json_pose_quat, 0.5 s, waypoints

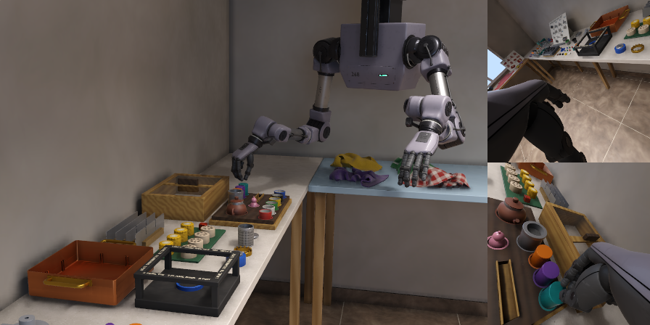R 431 -353 101, 0 0 -100, 92 -39 0, 4, tips 15 37 124, 21 56 126, 5 56 126, -11 40 66, -27 38 60. L 592 425 246, 0 0 -100, -100 0 0, 96, tips 15 12 123, 26 -105 124, 5 -106 125, -16 -106 122, -40 -102 103. Base. Camera 2155 1108 628, -75 -63 -20, -65 76 0
{"right": {"position": [0.431, -0.353, 0.101], "rotation": [0.001, 0.835, 0.551, 0.000], "gripper": 0.004, "thumb": [0.015, 0.037, 0.124], "index": [0.021, 0.056, 0.126], "middle": [0.005, 0.056, 0.126], "ring": [-0.011, 0.040, 0.066], "little": [-0.027, 0.038, 0.060]}, "left": {"position": [0.592, 0.425, 0.246], "rotation": [0.000, -0.707, 0.707, 0.000], "gripper": 0.096, "thumb": [0.015, 0.012, 0.123], "index": [0.026, -0.105, 0.124], "middle": [0.005, -0.106, 0.125], "ring": [-0.016, -0.106, 0.122], "little": [-0.040, -0.102, 0.103]}, "base": [0.000, 0.000, 0.000]}

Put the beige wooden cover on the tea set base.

{"right": {"position": [0.561, -0.429, 0.146], "rotation": [-0.002, 0.643, 0.766, 0.000], "gripper": 0.032, "thumb": [0.015, 0.023, 0.124], "index": [0.023, 0.070, 0.126], "middle": [0.005, 0.069, 0.126], "little": [-0.027, 0.038, 0.059]}}
